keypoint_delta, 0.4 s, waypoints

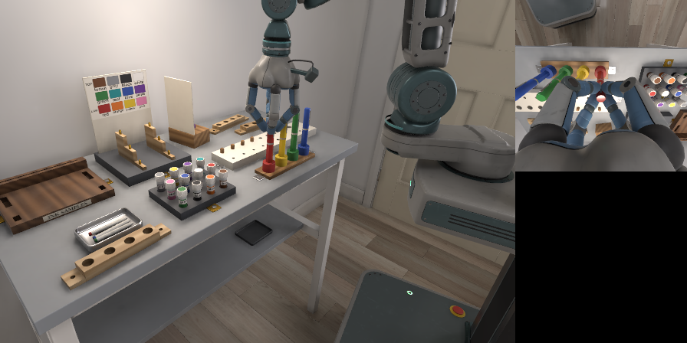R 41 278 736, -1 100 0, -100 -1 -4, 9, tips 0 -14 156, 13 0 157, 0 14 157, -15 0 157. Base. Camera 408, 2 48 88, 100 -4 0

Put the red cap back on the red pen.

R499508501494499498512500499t500520487i466501475m500467477r533500476 B500500500
